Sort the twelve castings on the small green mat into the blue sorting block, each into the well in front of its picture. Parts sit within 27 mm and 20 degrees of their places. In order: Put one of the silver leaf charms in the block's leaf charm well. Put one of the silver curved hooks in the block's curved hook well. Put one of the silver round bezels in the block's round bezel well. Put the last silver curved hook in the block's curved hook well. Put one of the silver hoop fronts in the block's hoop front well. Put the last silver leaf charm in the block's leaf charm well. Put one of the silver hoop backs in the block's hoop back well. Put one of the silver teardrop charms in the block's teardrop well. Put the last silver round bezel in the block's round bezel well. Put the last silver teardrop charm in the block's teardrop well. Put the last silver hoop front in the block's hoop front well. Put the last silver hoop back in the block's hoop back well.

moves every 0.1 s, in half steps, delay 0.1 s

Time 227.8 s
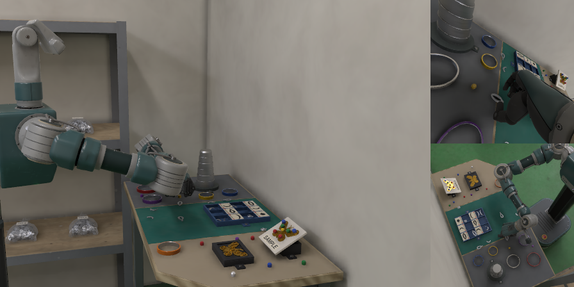C513 R469639642502600501600498501018t517524607i517570608m507543574r490541566l478539559e466592561

hold
hold
hold
R504510499
R509520498
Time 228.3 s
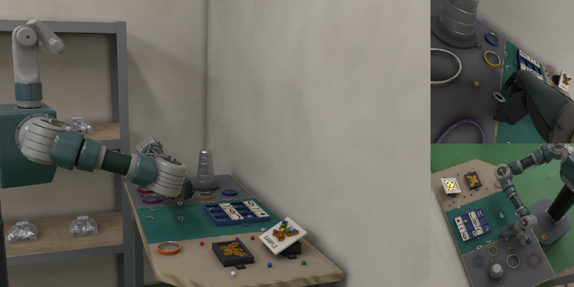C513 R469641642500600499600500503018t517524607i517570608m507543574r490541566l478539559e466593562

R507524498
R502518501
R498510501
hold
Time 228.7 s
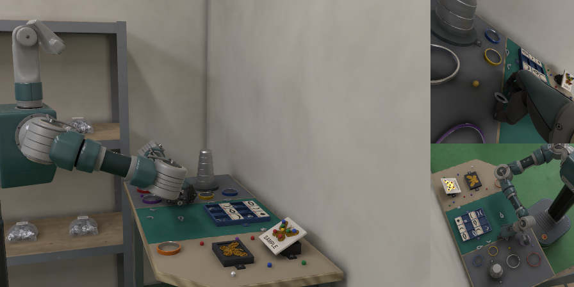C513 R470645642500600499600500503018t517524607i517570608m507543574r490541566l478539559e465595561

Ri500501500
hold
Rt500503500i500497500
Rt500505500i500496501
Ri500495501
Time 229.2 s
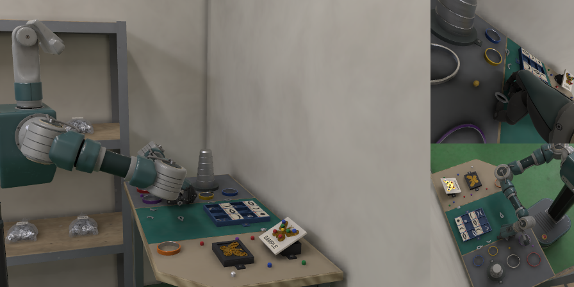C513 R470646642500600500600500503016t517525607i517569607m507543574r490541566l478539559e465595561

Ri500495500
Rt500502500i500495500
R496502501i500495500
Rt500502500i500495500
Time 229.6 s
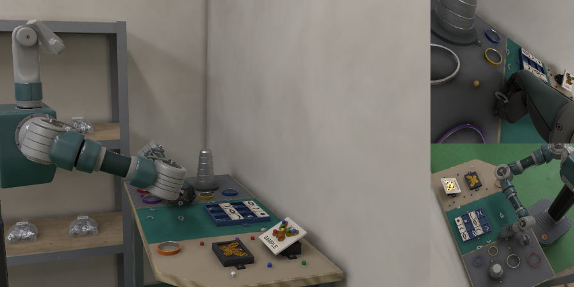C513 R470646642500600500600500503009t517529607i518563608m507543574r490541566l478539559e465595561

Rt500503500i500495500
Rt500503500i500495500
Ri501495500
Rt501501499i501498499
Rt501503498i501497498m500500497r500500497l501500498
hold
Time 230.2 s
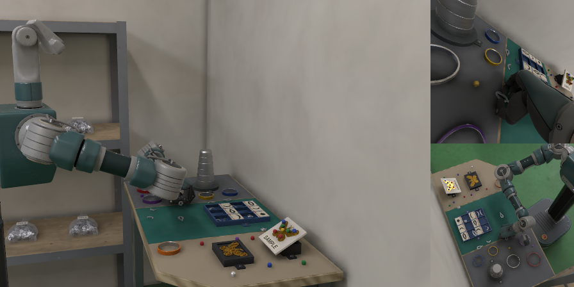C513 R470646642500600500600500503005t517531607i518559608m507543574r490541566l478539559e465595561

R498492501t500504498i500495498m500500497r500500497l501500497e504490501
R498482501502500499500m500500497r500500497
R500472500513500489500m500500497l500500498
R501468498524500480500m500500497r500500497l500500498
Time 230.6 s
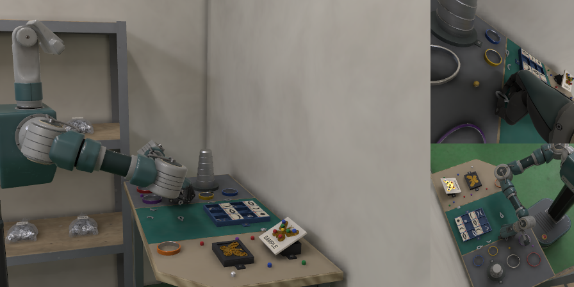C513 R470644642500600500600500503005t518532607i518560608m507544570r490541562l479539556e466594561

R505466495532500473500
R509468496532500473500m500500497r500501497l501501498
R507480496522500481500
hold
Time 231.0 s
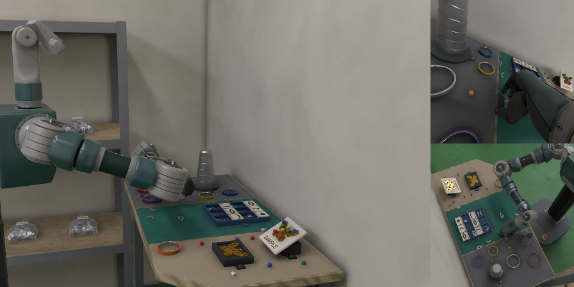C513 R472638642516597519599483502005t518532607i518560608m507544567r490541559l479540554e467594554

Rm500501499r500501499l500501499
hold
hold
hold
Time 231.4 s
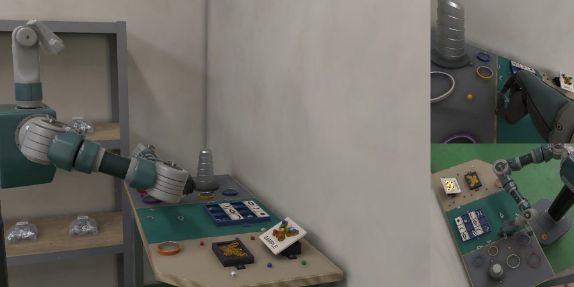C513 R473637642520595523598480501005t518532607i518560608m507545565r490542558l479541552e467595553

hold
R498500499
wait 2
R498500501
hold
R511494499501498498500e504488493
R535484495502496494500e508480477
R565478488499488489500e511472457
R594484482496478482500e512468439
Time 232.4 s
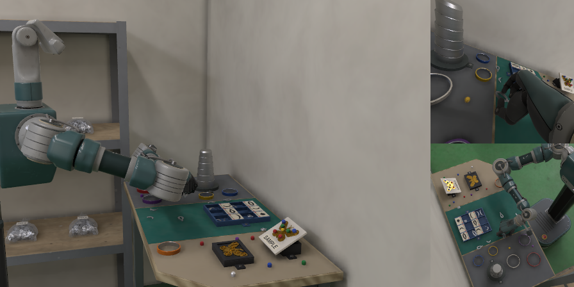C513 R476636642521595524598478502005t518532607i518560608m507545565r490542558l479541552e467593551

R613490479492470477500e510464430
R620496476489464478500e505466433
R617500480482464483500e504466447
R611504480476466487500e504466468
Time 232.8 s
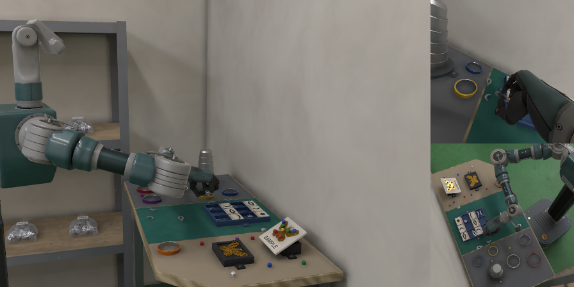C513 R495634638528593524593468518005t518532607i518560608m507545565r490542558l479541552e469586539

R590506487465476493500e509460506
R562506492452486502500
R540504498442496509500
R532506498439500513500
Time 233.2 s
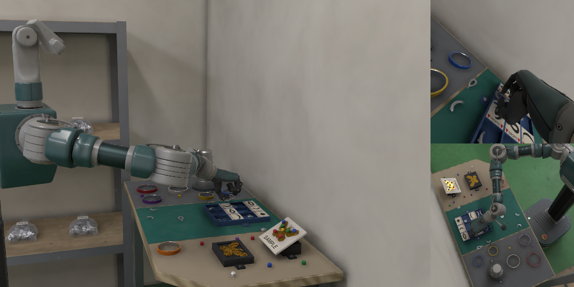C513 R518635634529595506584471545005t518532607i518560608m507545565r490542558l479541552e471578539

R527512499445500510500
R521520497459498508500t499503499i501494497
R513524497474498505500
R505520497
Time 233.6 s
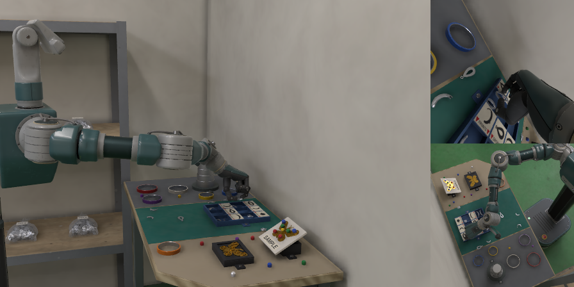C513 R524638632522593471585496552005t518532607i518560608m507545565r490542558l479541552e471573554

R498512499
hold
hold
hold
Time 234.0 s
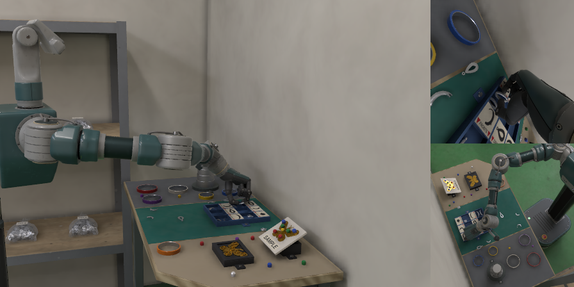C513 R524641631521592466585500552005t517531607i518559608m507545565r490542558l479541552e471574557

Rt500503498i501496498
R498502499498498501500t500501499i500499499
Rt500499500i500501500
R498498501500498500500t500498500
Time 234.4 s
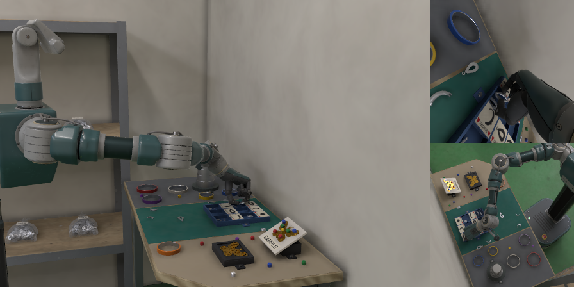C513 R524641631521592466585500553006t517531607i518559607m507545565r490542558l479541552e471574557

R493486502502496501500t500497500i500503501
R488474505508492500500t500497500i499504501
R481468509523486498500t500495500i499507500m500499503r500500502l500499502
R472474511541478494500i499507500m500499505r500498503l500498503e506500425
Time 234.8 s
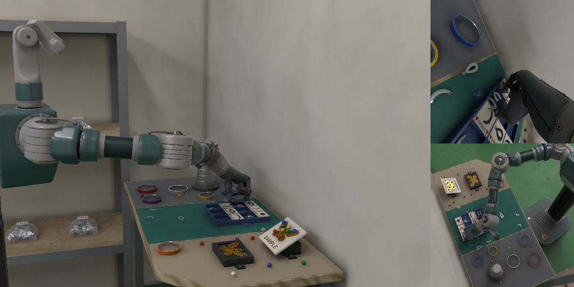C513 R524639632522592468583499555010t517528607i518562608m507545565r490542558l479541552e471573555

R468482512550474491500t500497499m500500506r500498506l500499502
R465488514553470489500m500500506r500499505l500500502
R457492522544464491500r500500504l500500502
R447492527531458492500
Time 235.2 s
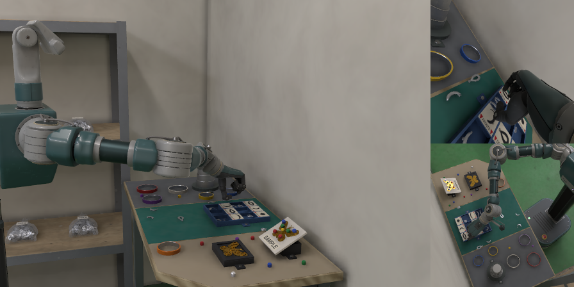C513 R518635636529596503572476565017t517524607i517569608m507544571r490540563l478540555e471576538

R439498533508454502500m500500501r500500502l500500502
R437504533484454514500
R448506532470462525500l500500502
R462508525467472531500e508446562
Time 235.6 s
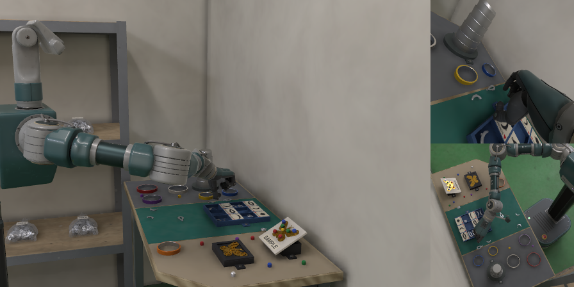C513 R507635642524595519550471582017t517524606i517569608m507544574r490540566l478540558e471575534

R471516517471478530500l501499501e503492551
R474526512479480523500l501499501e501520542
R482530506488486515500
R491516504
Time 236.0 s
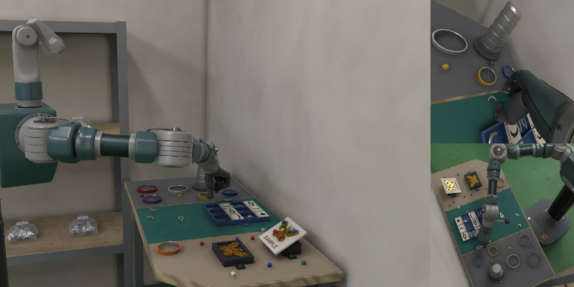C513 R501638646505600504539495592017t517524606i517569608m507544574r490540566l479539559e472570544

R494510500
hold
hold
hold
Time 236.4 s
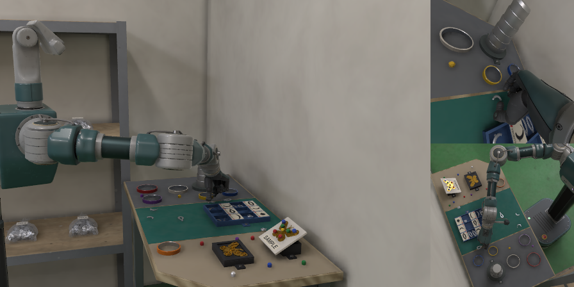C513 R499641646500600500535500594017t517524606i517569608m507544574r490540566l479539560e472571546

R499504504498502499500t500503500i500496500
R500510508498504499500t501505500i501495500
R498514508
R497514503500502500500t500503500
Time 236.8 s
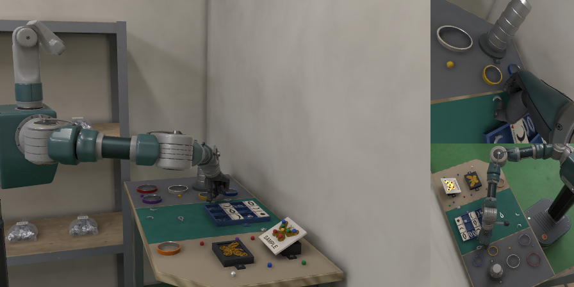C513 R500643647500600499537501593012t517527606i518565608m507544574r490540566l479539560e472572547

R498514499t500502500i500499500
R498514499t500499499i500498499
R498510501t500504498i501493497m500500498r500500498l500501498
Rt500500499i500499500m500500501r499500500l500501500
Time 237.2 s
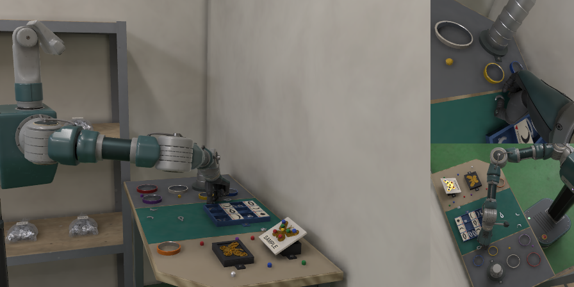C513 R500646647500600500537501593009t518529606i518563607m507544574r490540566l479539560e472573548

Rt500504499i500497499m500500499r500500499l500500499
Rt500499502i499504502m499500501r500500501l500499501
Rt500500502i500499502
Rt500503501i500497501m500500501
Rt500504500i500496501
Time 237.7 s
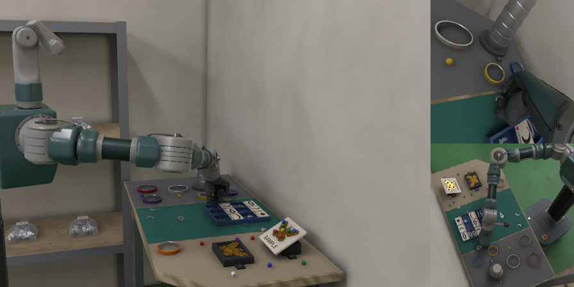C513 R500646647500600500537500593005t518532607i518560608m506543574r490540566l479539559e472574548

Rt500505500i501495500
R496502499i501495500
Rt500502500i501495500
Rt500502500i500495500
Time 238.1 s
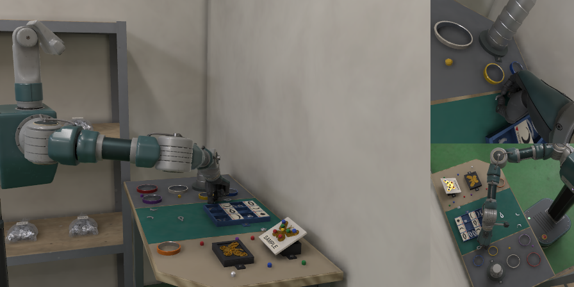C513 R500646647500600500537500593000t518537607i519555608m506543574r490540566l479539559e472574548

Rt500502500
Rt500499499i500499499
Rt500500498i500498498m500500498r500500498l500501499
Rm500500497r500500497l501501498
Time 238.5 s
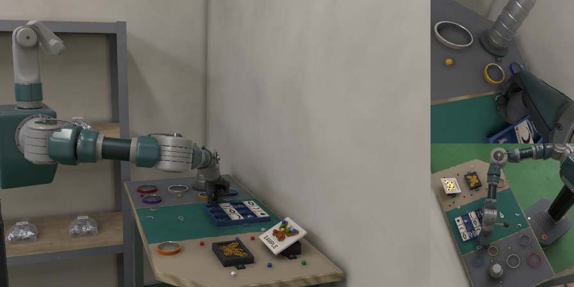C513 R500646647500600500537500593000t518537607i519553608m507543574r490540566l479539559e472574548

R496492499t500503499i500497500m500500497r500500497l501500497
R496482499501500496500m500500497r500500497l500500497
R498470499512500487500r500501498
R501466496523500475500m500500498r500501498l500501499
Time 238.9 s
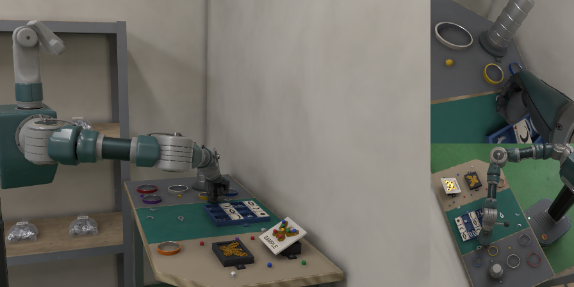C513 R500644647502600500537499593000t517536607i519552608m507544570r490540562l479539556e472573547

R503466490532500467500
R503468488532500465500
R502478494521500477500
hold
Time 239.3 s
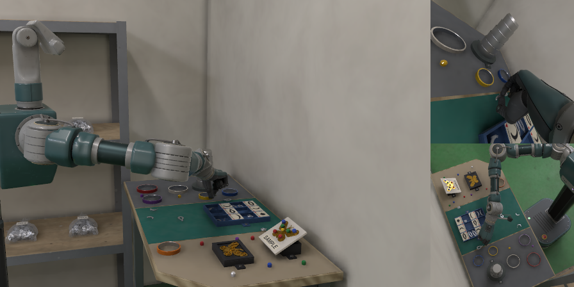C513 R501637646523595520534473590000t517536607i519552608m507544569r490541561l479540555e471576536

hold
hold
R510490484504514501500
R523480469509530505500
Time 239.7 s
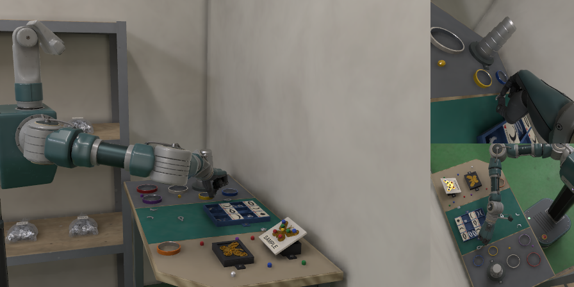C513 R502637646524595522534471589000t517536607i519552608m507544569r490541561l479540555e471578534

R532480459515548506500
R536488458521562506500e485548477
R536496458523570506500e486548490
R536498460523572508500e489542503
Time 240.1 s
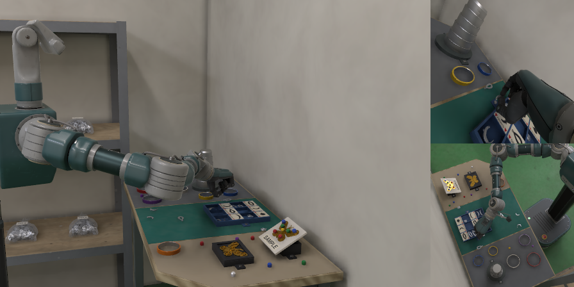C513 R509633638529593523564464567000t517536607i519552608m507544569r490541561l479540555e469584529

R531500463522572512500e493536512
R531502463521572514500e496530524
R531504463516572517500
R530506467511570520500
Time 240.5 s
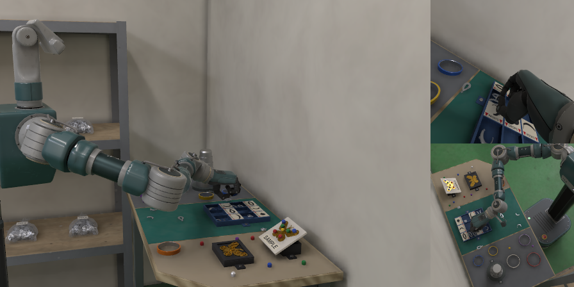C513 R516634629532592522591463522000t517536607i519552608m507544569r490541561l479540555e467592530

R524506471495562526500
R521506477479552534500
R517504482469542539500
R514506485464538540500
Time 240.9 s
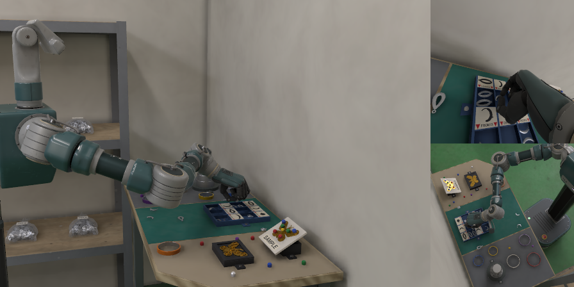C513 R522635623520598505597481483000t517536607i519552608m507544569r490541561l479540555e467593541

R512508485461534539500
R512512485460534535500
R509518488464532526500
R506524491473528516500
